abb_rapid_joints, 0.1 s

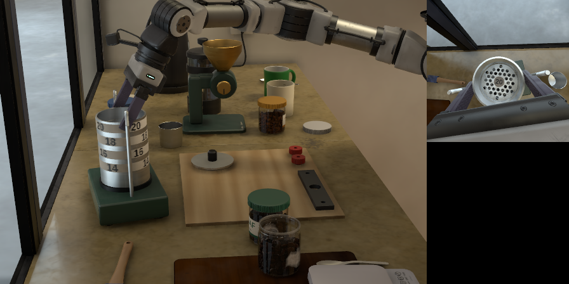R joints 13 103 -88 68 85 -72 -146, 924 268 196, 47 19 -86, 39 -92 1, 101. Torso joints 673. Base. Camera 575 1525 620, 12 -93 -35, -99 -12 -2
MoveAbsJ [13.3,103.3,-87.6,67.6,84.5,-72.0,-146.3], vmax, fine, tool0;
g_MoveTo 101.0;
Set_torso [672.7];
Set_base [0.0,0.0,0.0];

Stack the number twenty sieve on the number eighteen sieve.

MoveAbsJ [13.3,103.3,-87.8,67.6,84.4,-72.1,-146.4], vmax, fine, tool0;
g_MoveTo 110.0;
